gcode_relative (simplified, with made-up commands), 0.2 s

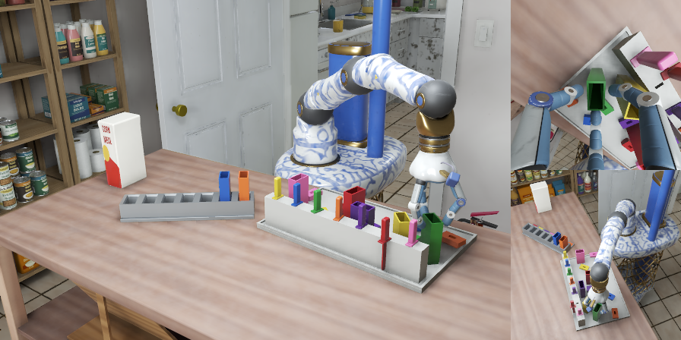R 453 508 1071, 4 6 -100, 22 -97 -5, 44, tips 0 -30 147, 26 15 147, -26 15 146. Base. Camera 1477 826 1611, -74 -56 -38, -59 81 -4

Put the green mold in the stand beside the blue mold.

G91 G1 X0.0 Y0.0 Z0.0 A0.0 B0.0 C0.0 S40.6
M100 (thumb) 0.0 2.7 0.1
M100 (index) -3.1 -2.2 0.1
M100 (middle) 2.2 -1.0 0.1
